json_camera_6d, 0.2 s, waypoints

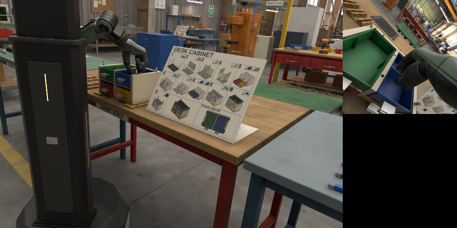R -163 -185 1200, 10 95 31, 66 -29 70, 14, tips 20 40 148, 31 73 150, 8 73 150, -13 49 80. Base. Camera 1233, 6 -94 -34
{"arm": {"position": [-0.163, -0.185, 1.200], "rotation": [-0.749, -0.133, 0.650, 0.656, -0.292, 0.696], "gripper": 0.014, "thumb": [0.020, 0.040, 0.148], "index": [0.031, 0.073, 0.150], "middle": [0.008, 0.073, 0.150], "ring": [-0.013, 0.049, 0.080]}, "base": [0.000, 0.000, 0.000]}

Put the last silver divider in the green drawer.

{"arm": {"position": [-0.159, -0.211, 1.192], "rotation": [-0.749, -0.133, 0.649, 0.656, -0.292, 0.696], "gripper": 0.014, "thumb": [0.020, 0.039, 0.148], "index": [0.031, 0.073, 0.150], "middle": [0.008, 0.073, 0.150], "ring": [-0.014, 0.049, 0.080]}, "base": [0.000, 0.000, -0.001]}
